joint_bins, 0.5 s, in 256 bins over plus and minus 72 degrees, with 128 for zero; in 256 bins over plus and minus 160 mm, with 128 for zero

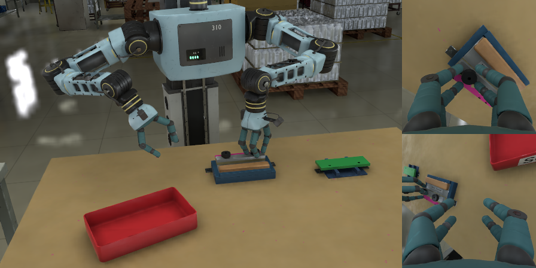R joints -25 67 17 134 81 -64 121, 396 -238 898, 35 48 -81, 11 -88 -47, 50, tips 19 -33 131, 19 33 131, -19 33 131, -19 -33 131. L joints 74 24 -87 99 75 -89 -164, 428 36 841, -1 0 -100, 52 -85 0, 20, tips 19 18 131, 19 -18 131, -19 -18 131, -19 18 131. Torso joints 660. Base. Camera 1438 -458 1412, -87 28 -42, 32 94 -5

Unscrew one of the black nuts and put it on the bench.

128 128 128 128 128 128 128 115 128 128 128 128 128 128 128 128 128 128 128 128 128 128 128 127 128 128 132 4 128 121 128 128 135 128 128 135 128 128 121 128 128 128 128 128
